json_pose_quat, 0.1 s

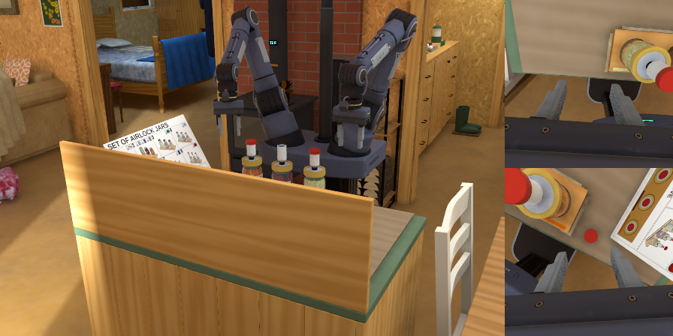R 344 -222 218, 13 9 -99, 55 -83 0, 55. L 363 263 251, 0 0 -100, 0 -100 0, 55. Base. Camera 1903 857 783, -79 -50 -35, -52 85 -3
{"right": {"position": [0.344, -0.222, 0.218], "rotation": [0.024, -0.954, -0.288, -0.075], "gripper": 0.055}, "left": {"position": [0.363, 0.263, 0.251], "rotation": [0.000, -1.000, -0.001, 0.000], "gripper": 0.055}, "base": [0.000, 0.000, 0.000]}

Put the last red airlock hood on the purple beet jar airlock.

{"right": {"position": [0.342, -0.230, 0.185], "rotation": [0.034, -0.929, -0.357, -0.092]}, "left": {"position": [0.363, 0.263, 0.250]}}
